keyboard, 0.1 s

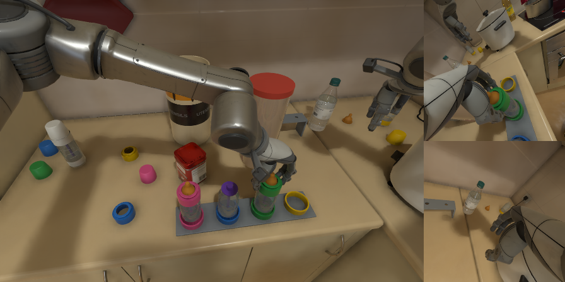R 426 323 439, 0 100 0, 61 0 79, 45, tips 14 20 134, 26 81 136, 7 82 135, -11 44 71. L 142 413 305, 0 100 0, -91 0 -41, 50, tips 13 -16 134, 26 -82 135, 6 -81 135, -11 -46 60. Base. Head -8 42. Camera 546, 0 67 74, 100 0 0

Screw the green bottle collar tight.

L> q2 x1
